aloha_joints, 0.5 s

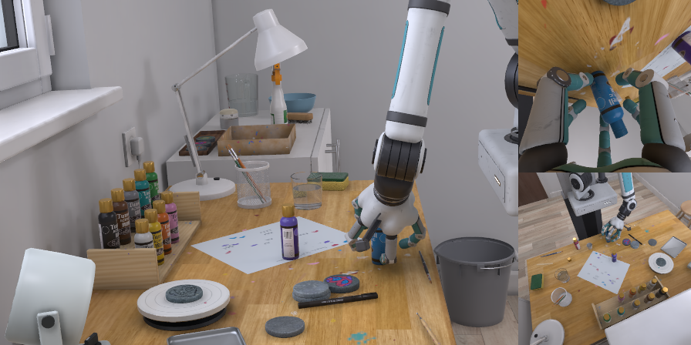R joints -39 27 137 -48 50 161, 358 54 799, 11 -64 -76, 13 -74 65, 66, tips 0 -41 146, 38 -12 147, 24 33 147, -24 33 147, -39 -13 147. Torso joints 602. Camera 376 1409 1268, 14 -96 -24, -99 -13 -6
[-0.673, 0.464, 2.394, -0.844, 0.877, 2.818, 0.41, 0.000, -0.041, 0.146, 0.038, -0.012, 0.147, 0.024, 0.033, 0.147, -0.024, 0.033, 0.147, -0.039, -0.013, 0.147, 0.602]

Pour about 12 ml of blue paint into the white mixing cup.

[-0.673, 0.463, 2.394, -0.843, 0.877, 2.818, 0.30, 0.000, -0.033, 0.147, 0.028, -0.009, 0.147, 0.017, 0.023, 0.147, -0.019, 0.025, 0.147, -0.028, -0.009, 0.147, 0.602]
